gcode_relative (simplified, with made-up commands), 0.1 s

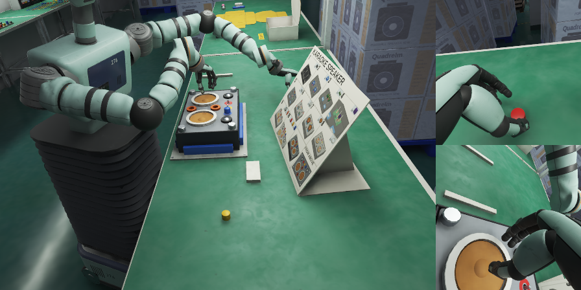R 389 202 124, 0 1 -100, 26 97 1, 34, tips 13 16 104, 18 63 105, 4 63 105. L 681 426 39, 42 -34 -84, -64 -77 -1, 25, tips 13 -13 104, 12 -66 105, 5 -36 62. Base. Camera 918 -814 612, -38 75 -54, 92 39 -9

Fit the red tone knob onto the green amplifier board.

T1 G91 G1 X0.0 Y0.0 Z0.0 A0.0 B0.0 C0.0 S33.8
T2 G91 G1 X0.0 Y0.0 Z0.0 A0.0 B0.0 C0.0 S32.4
T2 M100 (thumb) 0.1 5.1 0.5
T2 M100 (index) 1.0 -5.4 0.5
T2 M100 (middle) -0.5 -1.0 8.9
